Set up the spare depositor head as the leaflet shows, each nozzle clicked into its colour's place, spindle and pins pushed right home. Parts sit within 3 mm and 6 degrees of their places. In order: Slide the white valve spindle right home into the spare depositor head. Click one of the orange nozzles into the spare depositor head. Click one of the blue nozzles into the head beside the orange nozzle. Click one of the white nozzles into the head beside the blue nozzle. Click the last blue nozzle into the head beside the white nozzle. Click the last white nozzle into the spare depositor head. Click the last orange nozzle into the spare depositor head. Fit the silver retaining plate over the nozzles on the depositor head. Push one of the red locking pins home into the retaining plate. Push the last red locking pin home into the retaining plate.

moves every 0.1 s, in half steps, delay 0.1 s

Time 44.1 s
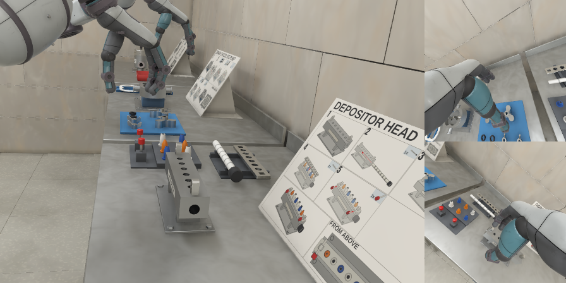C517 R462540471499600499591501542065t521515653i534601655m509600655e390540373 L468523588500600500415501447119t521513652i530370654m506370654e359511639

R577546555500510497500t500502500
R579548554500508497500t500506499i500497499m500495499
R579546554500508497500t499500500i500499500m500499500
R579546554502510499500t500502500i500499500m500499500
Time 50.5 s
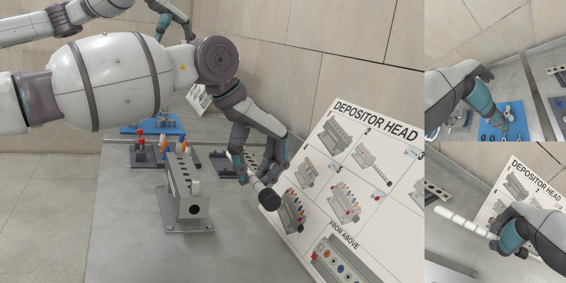C517 R526570426500600500598500520014t521538652i534572655m508573653e398540378 L468523589500600500415500447119t521513652i530370654m506370654e359511640

R481486395
R475488397
R472486397e460506475 Le499500498
R470486396e462504478
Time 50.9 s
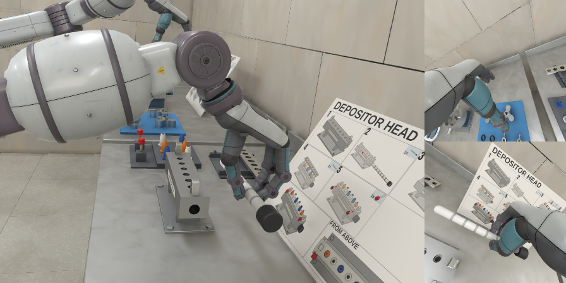C517 R521568404500600500598500521014t521538652i534572655m509573654e389543372 L468523589500600500415500447119t521513652i530370654m506370654e359511640

R468488397e463506480
R468488397i496485494m500490496e468510483
R468494400e470510482
R467518410e466510483
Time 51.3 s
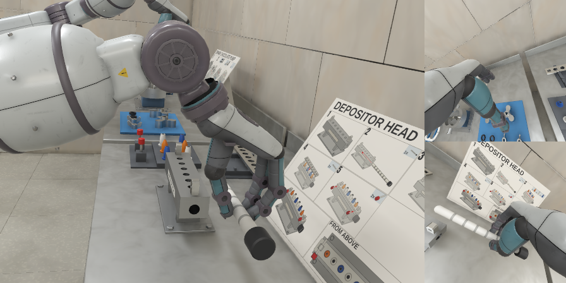C517 R515566382500600500598500521014t521539652i533572655m509573654e382545368 L468523588500600500415500447119t521513652i530370654m506370654e359511640

R469542423e460512482
R476562456e464512484
R485570486e469510488
R495556506
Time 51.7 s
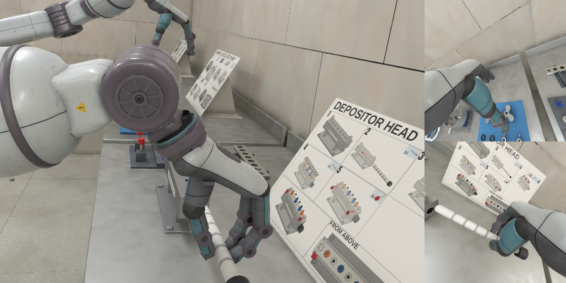C517 R509578371500600500598500521014t521539652i533572655m509573654e374547365 L468523588500600500415501447119t521513652i530370654m506370654e359511640

R497536510
R497516507500498500500
hold
R500498500
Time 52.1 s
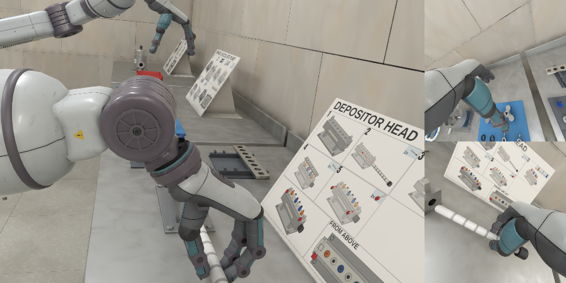C517 R509583372500600500598500522014t521539652i533572655m509573654e373548364 L468523589500600500415500447119t521513652i530370654m506370654e359511640

hold
hold
R500498507500502500500
R499498516503502500500
R498498521503502500500
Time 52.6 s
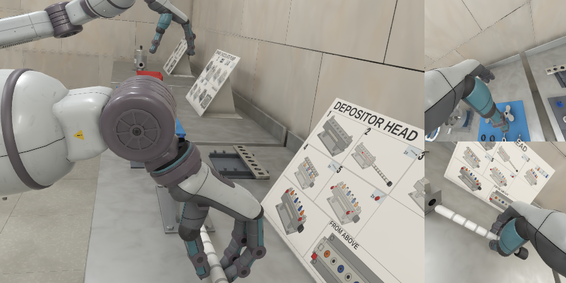C517 R509583373500600500598500521014t521539652i533572655m509573654e373548364 L468523588500600500415500447119t521513652i530370654m506370654e359511640

R496498522
R496498522
R495498524
R492498530
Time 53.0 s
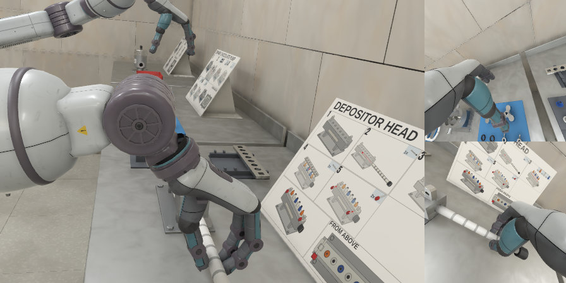C517 R508582378500600501598500520014t521539652i533572655m509573654e372548364 L468523589500600500415500447119t521513652i530370654m506370654e359511640

R489498540
R488498555
R486498567e492496496
R485498572e492492496
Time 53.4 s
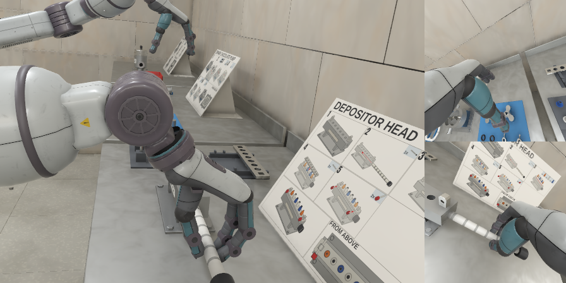C517 R506582388500600501598500520014t521539652i533572655m509573654e371548363 L468523588500600500415500447119t521513652i530370654m506370654e359511640

R484500571
R485498568
R484498563
R489498550
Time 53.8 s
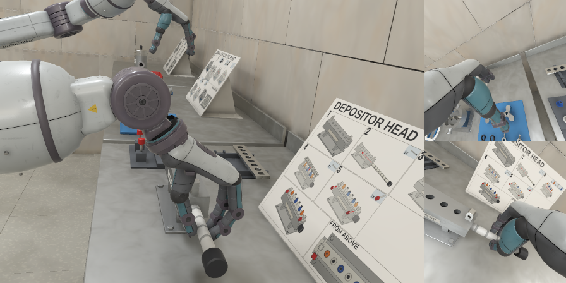C517 R503582403500600501598500520014t521539652i533572655m509573654e370548363 L468523589500600500415500447119t521513652i530370654m506370654e359511640

R493498535
R494498516
hold
R500498500
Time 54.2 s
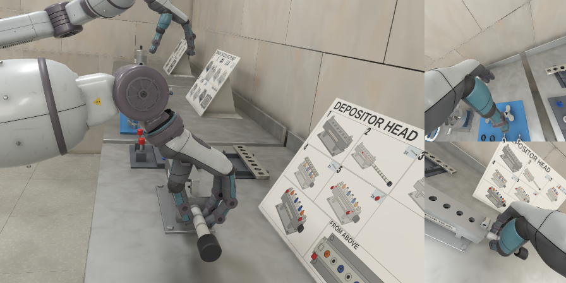C517 R501583409500600501598500520014t521539652i533573655m509573654e370548363 L468523589500600500415500447119t521513652i530370654m506370654e359511640

hold
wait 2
R499498498t502512497i499492497m499494498
R500498497t500501500i500499500m500499500
R500498497t500499500i500501500m500501500
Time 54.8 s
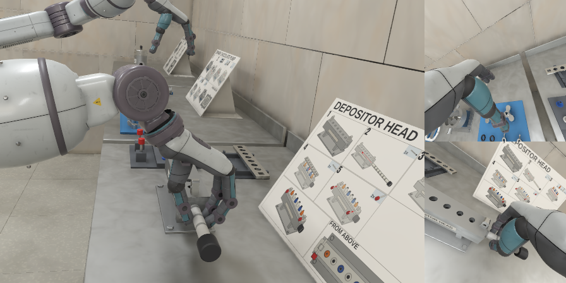C517 R501582409500600501598500520015t521538652i533573655m509574654e371548363 L468523589500600500415500447119t521513652i530370654m506370654e359511640

R499500496
R502500486503500500500t500500499i500501499m500501499
R507500475508500501500i500501500m500501500
R511500453515500504500t500496500i499505500m500505500
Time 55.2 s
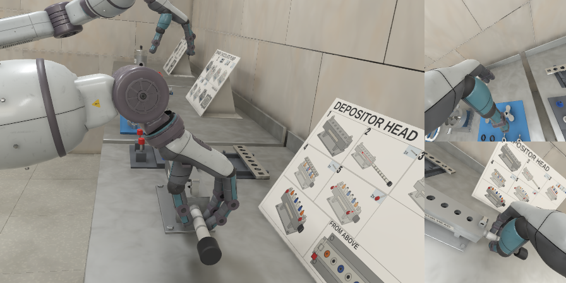C517 R502582406499600504598500520019t521536652i533575655m509576654e370548363 L468523589500600500415500447119t521513652i530370654m506370654e359511640

R514502431522498504500t500491501i500512500m500511500e499500498
R519504410528498505500t500487501i500513500m500513500
R522504398532498507500t500487501i501513500m500513500
R526504392535498507500i501509500
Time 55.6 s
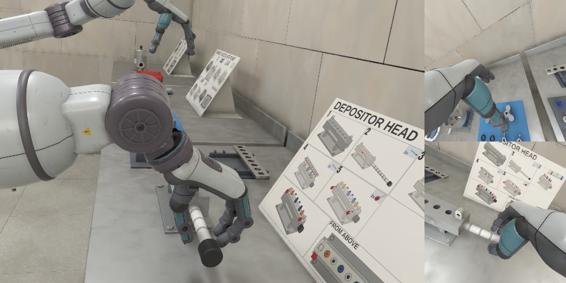C517 R505583389495597524598500522043t521525653i533588655m509589654e372549364 L468523588501600500415501447119t521513652i530370654m506370654e359511640

R520504397535500507500t500497500
R491504423524500505500t500501500
R463504455511500502500e477504489
R453502487
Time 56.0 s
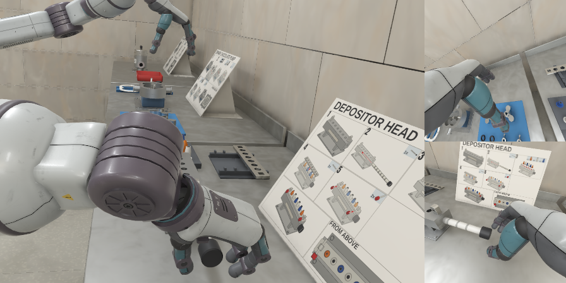C517 R505583373491591541597500523050t521522653i534594655m509593654e376550366 L469523588500600500415500447119t521513652i530370654m506370654e359511640

R459500512
R475500533i500497499
R483500549i501491499
R484498563i501489499
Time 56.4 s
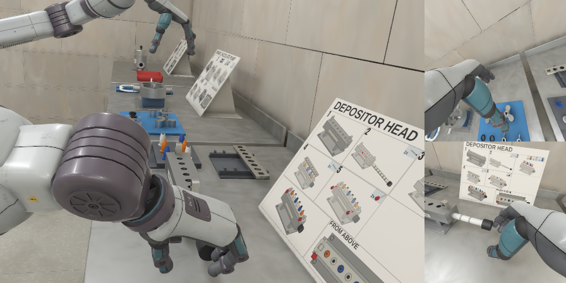C517 R499584378491591541598500521053t521523653i532600655m509593654e368552363 L469523588500600500415500447119t521513652i530370654m506370654e359511640

R482494574i502489499
R478494580i502488499e477498492
R479496577
R485500565i501500500
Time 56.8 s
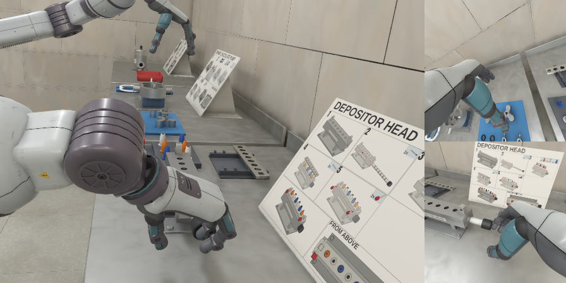C517 R494583394491591541598500522047t521523653i534588654m509593654e363552361 L468523589501600500415501447119t521513652i530370654m506370654e359510640

R491500549i500504500
R495500534i500505500
R496500522i499504500
R496500515i499503501
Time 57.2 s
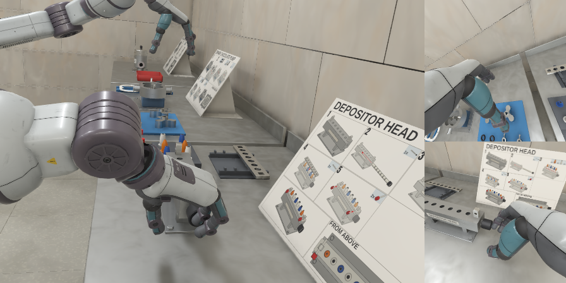C517 R493583402491591541598500522049t521523653i534592654m509593654e362553361 L468523588500600500415500447119t521513652i530370654m506370654e359511640

R498500514
R498500511
hold
Ri502502500
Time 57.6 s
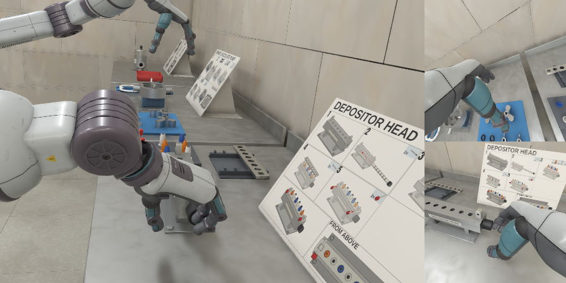C517 R493583403492591541598499521049t521523653i532593655m509593654e361553360 L468523588500600500415501447119t521513652i530370654m506370654e359510639

hold
R501500504t500502500i502499500m500499500
R503492493t500505500i502495500m500495500
R504480482t500509500i501492500m500492500
R504450482t500510500i500490500m500490500
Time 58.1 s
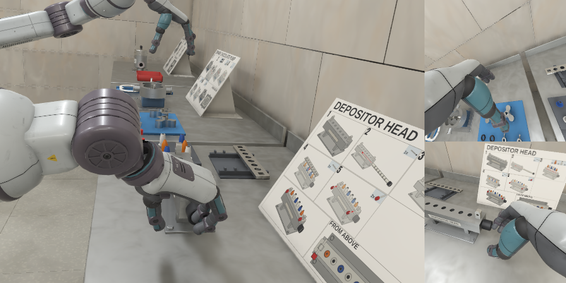C517 R493581401491591541598500522041t521527653i534588654m509589654e362553361 L468523589500600500415500447119t521513652i530370654m506370654e359511640

R500424493t501506499i500498500m500498499e517484503
R492412516497500500500t500499500m499500500
R480416541496500501500t500500501i500499500m500498500
R469442569493500500500t499500500i500499500m500500501
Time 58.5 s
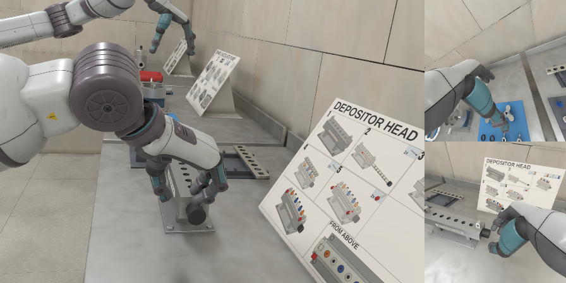C517 R491564404491591540598500522033t521531653i534585654m509585654e364551361 L468523588500600500415500447119t521513652i530370654m506370654e359511640

R459472591492500499500t501513497i499493498m500494498e484496494
R456494600490498497500t500502500i500499500m500499500e481496494
R455506602490498497500t500501500e484496494
R455510602492500499500t501508498i500497500m500496499e492496499
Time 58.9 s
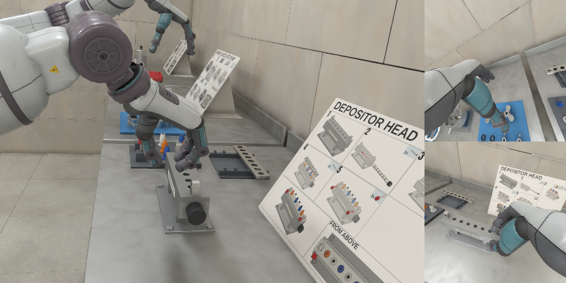C517 R482561424493594533597499522025t521536653i533582654m509582654e361550360 L468523589500600500415500447119t521513652i530370654m506370654e359511640

R456510603492500499500t500498501i500501501m500500501e502494499
R462510604492500499500t500501500i500499500m500499500e514494502
R464510605492500499500t499494502m500502501e525490507
R470510608492500499500e538486512
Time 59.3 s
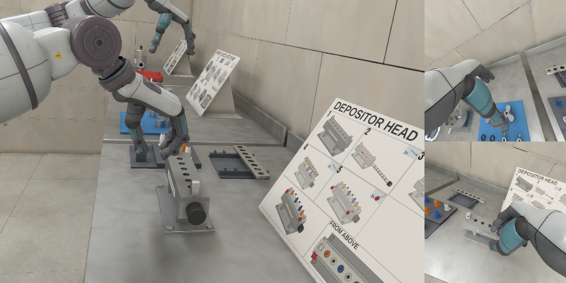C517 R473564446495596526598500522023t522538653i533581654m509581654e363548361 L468523589500600500415500447119t521513652i530370654m506370654e359510640

R475510609492498499500e552486517
R481512610490498500500e564482523
R486512611492500499500t500499500
R492510612490500497500
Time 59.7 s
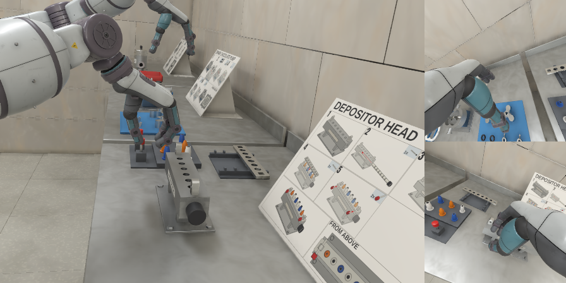C517 R469566470496598519598500522025t521535653i533581654m509581654e376544366 L468523588500600500415500447119t521513652i530370654m506370654e359511640

R496508611490500497500
R502510612492500499500
R505510613492500499500
R507510613489500498500
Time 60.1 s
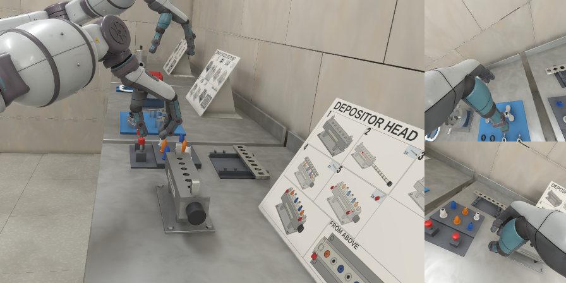C517 R469568493497599512598500522026t521535653i533581654m509581654e397540378 L468523588500600500415501447119t521513652i530370654m506370654e359511639

R509510612489500498500
R511510611490500497500e596484589 Le500498500
R511512608490500497500e589488593
R510518596490500497500e576492588
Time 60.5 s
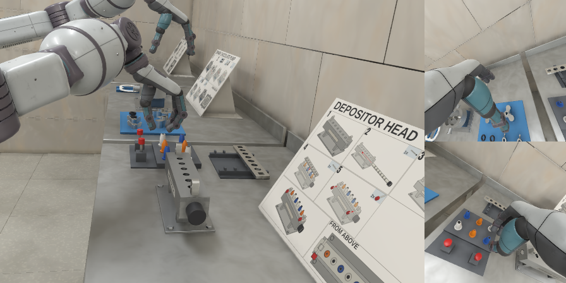C517 R471571517499600504598500522026t521535653i533581654m509581654e418536397 L468523589500600500415501447119t521513652i530370654m506370654e359510640

R506522577493500497500
R504528544496500498500
R501528514
R499518498499500498500
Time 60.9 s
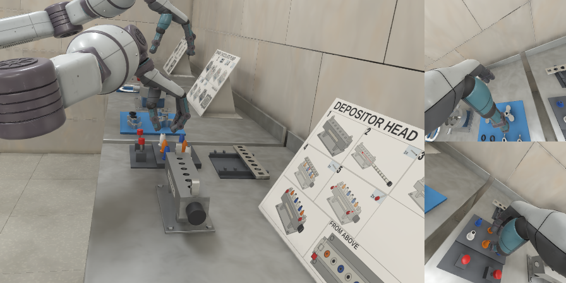C517 R472576528500600500598500522026t521535653i533581654m509581654e426535408 L468523589500600500415500447119t521513652i530370654m506370654e359510640

hold
hold
hold
R500514500t500501500i500501500
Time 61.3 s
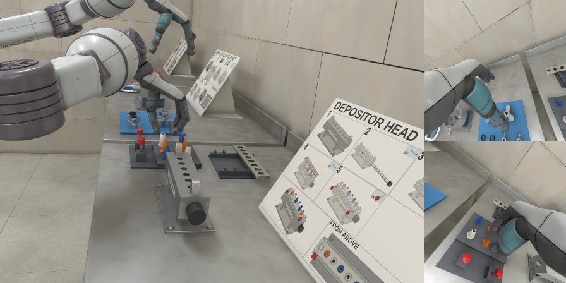C517 R472577527500600500598500522026t521535653i533581654m509581654e426536407 L468523589500600500415501447119t521513652i530370654m506370654e359510640

R502528499501498502500t501505499i500499500m500498500
R502542499t500501500i500500501m500499500
R500548500t500503499i500499500e496500491
R498544501t500498500i500499500
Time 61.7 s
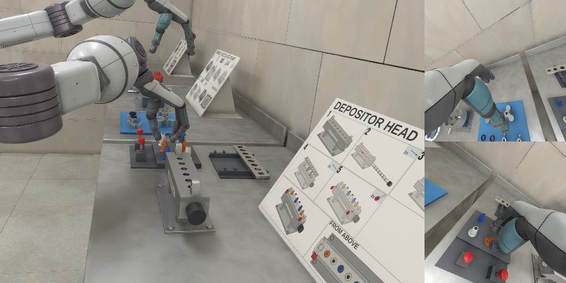C517 R472585527499600500597501523023t522537653i533581655m509580654e425537407 L468523588500600500415501447119t521513652i530370654m506370654e359510640

R500530500t500499500
hold
R500504500
R500500500
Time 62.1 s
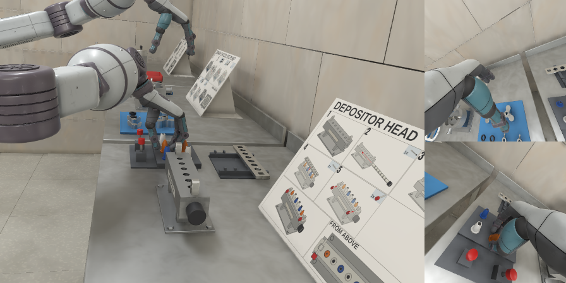C517 R472589527500600500597500522023t521537653i533580654m509580654e425537406 L468523588500600500415501447119t521513652i530370654m506370654e359510640

hold
Rt500501500i500499500m500499500
Rt500504500i500496500m500496500
hold
Rt500504500i500496500m500495500
Rt500503500i500495500m500495500
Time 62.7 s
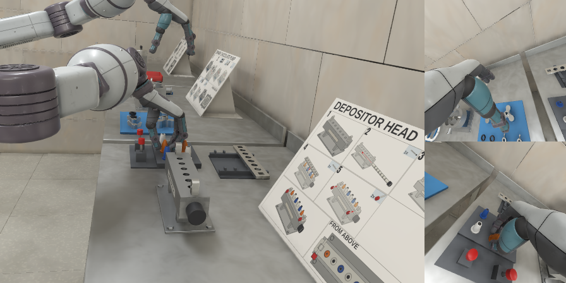C517 R472589527500600500597500523015t522540653i533576654m509576654e425537406 L468523589500600500415500447119t521513652i530370654m506370654e359510640

Rt500503500m500495500
Rt500503500i500495500m500495500
Rt500499500i500495500m500501500
Rt500501500i500499500m500499500
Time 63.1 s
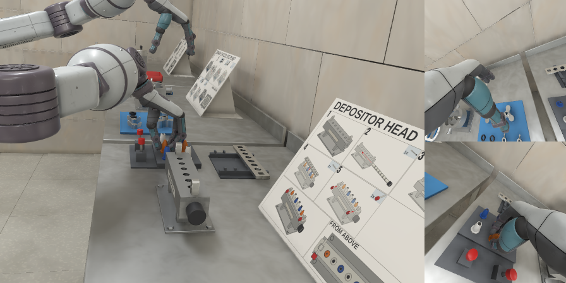C517 R472589527500600500597500522010t522541653i534572655m509572655e425537406 L468523589500600500415501447119t521513652i530370654m506370654e359510640

Rt500506499i500499499m500497499
Rt501511497i499498498m500495498
Rt501509497
Rt501508497i499496499
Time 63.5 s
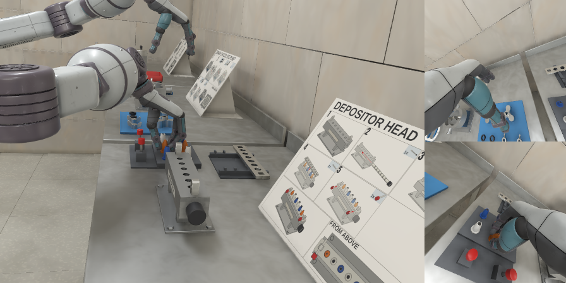C517 R472589527500600500597500522009t522543653i533572654m509572655e425537406 L468523589500600500415500447119t521513652i530370654m506370654e359510640

R500492500
R500480500
R500464497
R497454490
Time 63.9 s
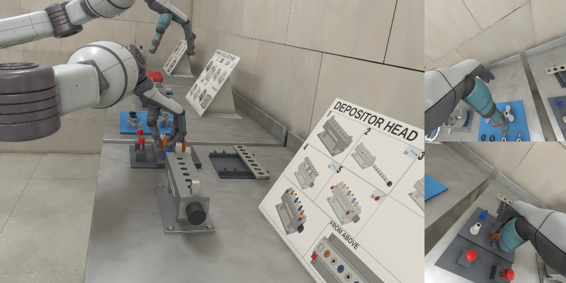C517 R472585527500600500597500523009t522543653i533572655m509572654e425536406 L468523589500600500415500447119t521513652i530370654m506370654e359510640

R495446466
R493446439
R493460411
R491476398
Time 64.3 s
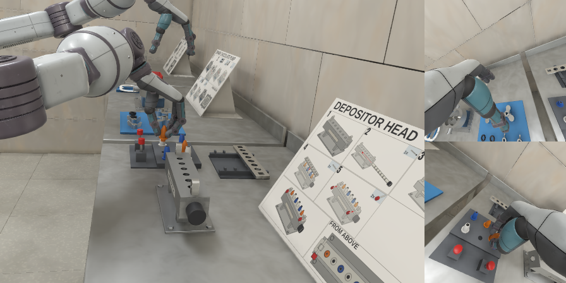C517 R471575515500600500597500522009t522543653i533572655m509572654e417534396 L468523589500600500415500447119t521513652i530370654m506370654e359510640

R491482395
R491482395
R494482396
R501482396t500509498i499496498m499495498
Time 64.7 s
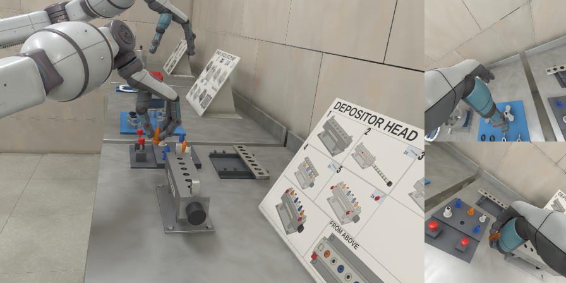C517 R469571492500600500597500523009t522543653i533572655m509572654e401539380 L468523589500600500415500447119t521513652i530370654m506370654e359511640

R511482396t500510497i499495498e428522451
R518482396t501512497i499494498m499494497e434518456
R524482399e439514463 Le499498498
R532482401
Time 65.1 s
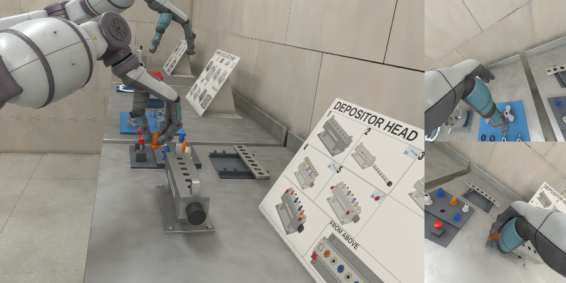C517 R473567470500600501597500523008t522543653i533571654m509571654e386543370 L468523588501600500415501447119t521513652i530370654m506370654e359510640

R539482403t501511497
R547480407
R552484408
R555482411
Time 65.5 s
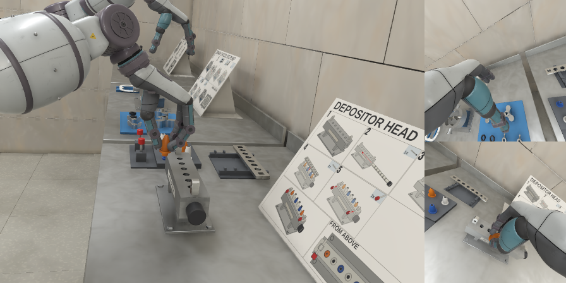C517 R482563450499600501597501523008t522543653i533571654m509571654e380546367 L468523589501600500415501447119t521513652i530370654m506370654e359510640

R555482411e494498495
R554486414e496494498
R545506428
R534526448
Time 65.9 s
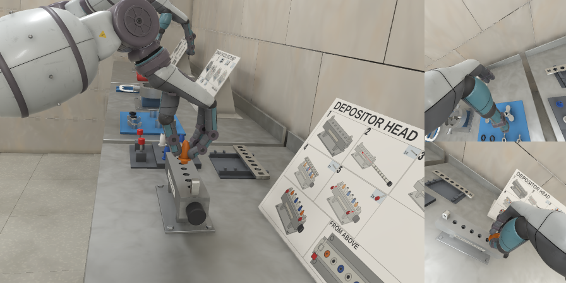C517 R494561432499600501597501523008t522543653i533571654m509571654e379546367 L468523588501600500415501447119t521513652i530370654m506370654e359510640

R518534474
R507530493
R498518501t501509497i499495498m500496498
R498504501t500507498i499496499m500497499
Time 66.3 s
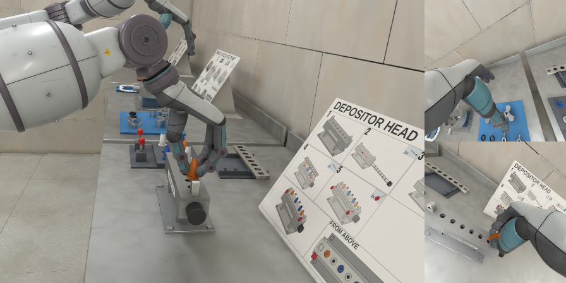C517 R496567428499600500597501523008t522543653i533571654m509571654e377547366 L468523589500600500415500447119t521513652i530370654m506370654e359510640

hold
hold
R500506500500500497500t501509497m500495498
R498510501504500495500t501512497i499494498m500494498
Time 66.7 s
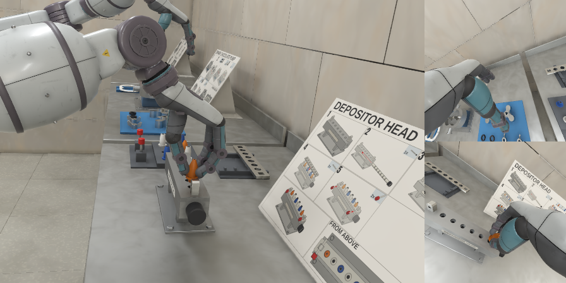C517 R496567428500600500597500523008t521543653i533571655m509572654e377547366 L468523589500600500415500447119t521513652i530370654m506370654e359510640

R497514500m500494497
R499514498t501513496i499493497m500493497
R500518500502500499500
R500520500
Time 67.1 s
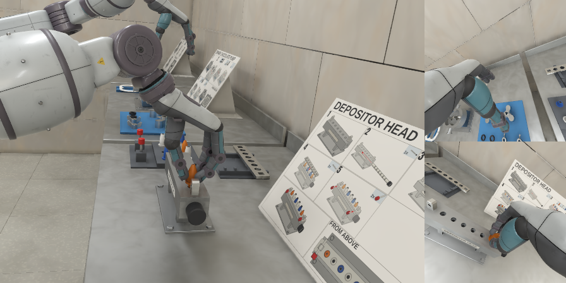C517 R496570428502600502597498522007t521543653i533571654m509571654e374548365 L468523588500600500415501447119t521513652i530370654m506370654e359510640

R500522500t501514496
R501528502t502516495i499493498m499492497
R501536502t502518495i499492498
R503538500t502519494m499491496
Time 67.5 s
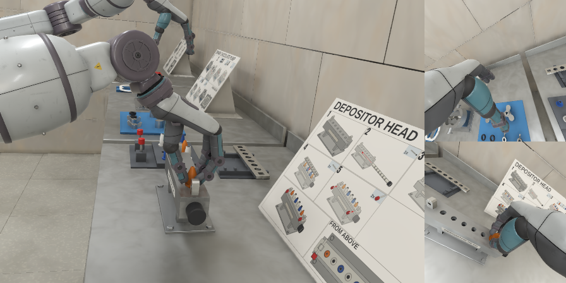C517 R496571428503600502597496522006t521544653i534570654m509571654e374548365 L468523589501600500415501447119t521513652i530370654m506370654e359510640

R502536499i498492497
R502528499500500503500
hold
hold
R503520500
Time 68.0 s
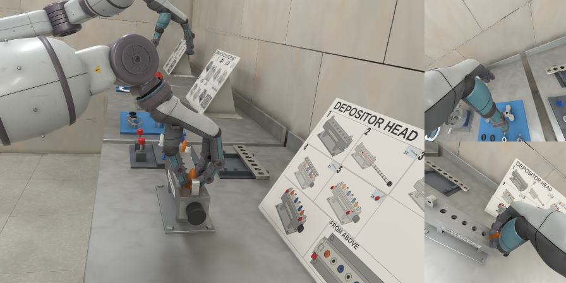C517 R496573429504600502597496523006t521544653i533570654m509571653e373548365 L468523589501600500415501447119t521513652i530370654m506370654e359510640

R503512500
R503504500
R502498499
R502496499
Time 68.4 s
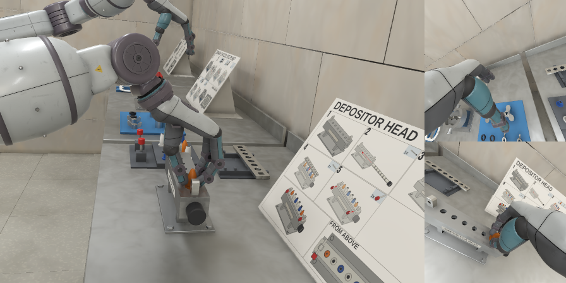C517 R496572428502600502597497523006t521544653i533570654m509571654e374549365 L468523589501600500415501447119t521513652i530370654m506370654e359510640

Re502490499
hold
R501498502
Rt501514496i499494498m499493498
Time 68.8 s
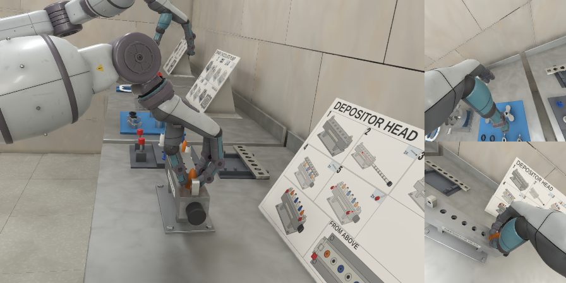C517 R496572428502600502597498523007t522544653i533570654m509571654e374547365 L468523589500600500415501447119t521513652i530370654m506370654e359510640

Rt500505498i500498499m500498499
R500496500t500499500i500501500m500501500
R500494500
R500490500i500501500m500501500
R500478500t500500499i500501500m500501500
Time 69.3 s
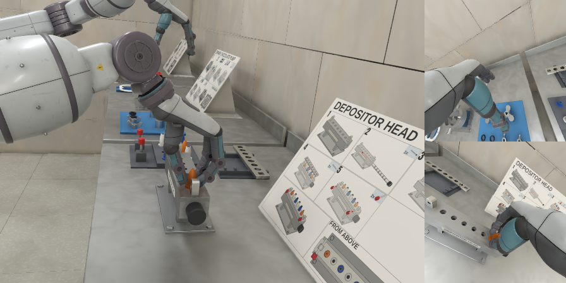C517 R496571428502600502597497523011t521541653i534572654m509573654e374547365 L468523588500600500415500447119t521513652i530370654m506370654e359510640

R500462503t500498500i500503500m500503500
R498444514t500493500i500508500m500508500
R492438530
R484458563t500495500i500506500
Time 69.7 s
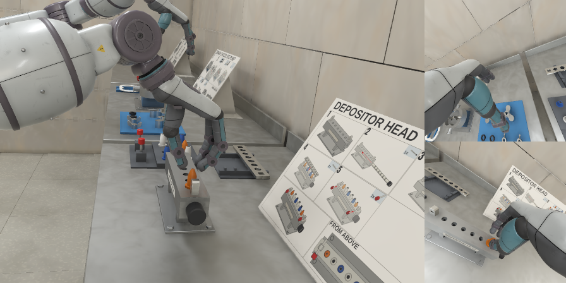C517 R495560431502600502597497522022t521536653i534578654m509579654e378547366 L468523588500600500415501447119t521513652i530370654m506370654e359510640

R478488592498500501500
R477502605
R476506606
R476506606
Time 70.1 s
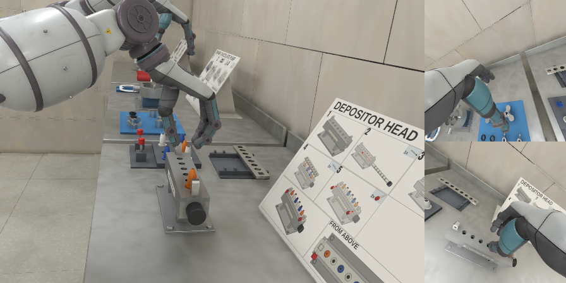C517 R490559453502600501597498522026t521535653i534581654m509581654e385544370 L468523589500600500415500447119t521513652i530370654m506370654e359510640

R476506606
R474508605500500503500
R474506605
R476506606
